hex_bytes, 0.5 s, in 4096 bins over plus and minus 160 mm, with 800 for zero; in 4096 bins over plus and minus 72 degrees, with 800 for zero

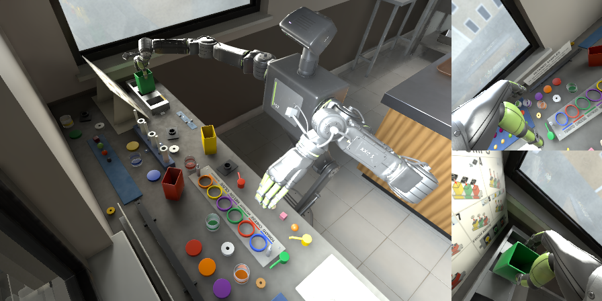R -449 806 1326, 0 100 1, -59 -1 81, 53, tips 14 13 124, 23 80 125, 6 80 125, -10 43 56, -22 42 51. L 143 613 435, 0 100 0, 85 0 52, 96, tips 15 12 123, 21 -106 124, 4 -106 125, -13 -107 122, -28 -104 102. Base. Camera 962, 0 73 68, 100 -1 0

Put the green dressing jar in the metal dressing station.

8018008737FC8068079BB800800800800800800800800800800800800800800800800800800800800800000800800800800800800800800800800800800800800800800800800
